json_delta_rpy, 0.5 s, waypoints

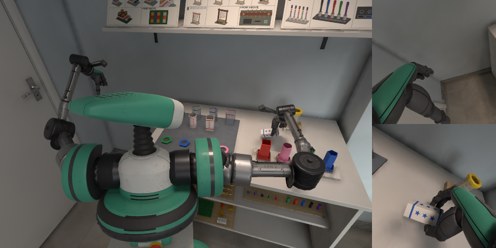R 491 -596 73, 2 7 -100, 88 -47 -2, 39, tips 15 19 124, 23 74 125, 6 72 125, -10 41 57, -21 41 52. L 669 328 287, 0 0 -100, -100 0 0, 96, tips 15 12 123, 21 -106 124, 4 -106 125, -13 -107 122, -28 -104 102. Base. Camera -380 -150 784, 81 2 -59, -1 -100 -5

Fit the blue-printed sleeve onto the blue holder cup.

{"right": {"position": {"x": 8.9, "y": 0.2, "z": 7.7}, "rotation": {"roll": -18.3, "pitch": 10.1, "yaw": -2.8}, "grip": 0.25, "thumb": {"thumb_x": 1.1, "thumb_y": 13.6, "thumb_z": -2.8}, "index": {"index_x": -0.5, "index_y": -7.9, "index_z": -1.8}, "middle": {"middle_x": -0.7, "middle_y": -5.7, "middle_z": -1.5}, "ring": {"ring_x": -1.0, "ring_y": 0.8, "ring_z": -0.5}, "little": {"little_x": -0.3, "little_y": 1.7, "little_z": -1.5}}, "left": {"position": {"x": 0.1, "y": 0.1, "z": 0.0}}}
